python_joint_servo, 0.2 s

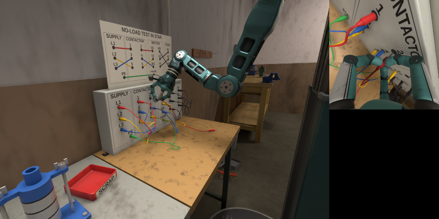R joints 4 13 111 36 -106 60, 549 38 213, 65 -1 -76, 37 -87 33, 10, tips 0 -13 136, 10 6 136, -13 8 136. Torso joints 743. Base. Camera 47 667 381, 56 -79 -27, -82 -57 -4
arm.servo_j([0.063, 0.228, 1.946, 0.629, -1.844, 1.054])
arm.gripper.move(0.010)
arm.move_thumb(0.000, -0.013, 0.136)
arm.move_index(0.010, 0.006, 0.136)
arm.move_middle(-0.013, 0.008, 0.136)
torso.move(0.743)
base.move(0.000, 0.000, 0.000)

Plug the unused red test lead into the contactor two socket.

arm.gripper.move(0.000)
arm.move_thumb(0.000, -0.008, 0.133)
arm.move_middle(-0.008, 0.002, 0.132)
